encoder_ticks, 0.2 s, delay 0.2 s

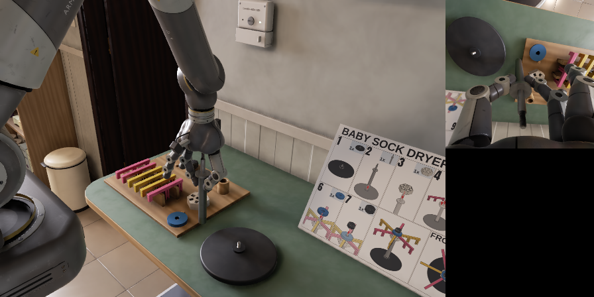R joints 6 31 16 118 -21 37 -88, 529 70 989, 1 3 -100, -11 99 3, 15, tips 0 -20 175, 30 96 176, 0 18 177, -30 97 175. Torso joints 877. Base. Camera -2 -524 1497, 63 62 -46, 70 -71 1
2118,2397,2228,3393,1806,2464,1045,15,0,-20,175,30,96,176,0,18,177,-30,97,175,877,0,0,2048

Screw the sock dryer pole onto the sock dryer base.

2260,2333,2290,3415,1806,2512,807,0,0,-4,169,30,94,177,0,-6,166,-30,94,176,877,0,0,2048
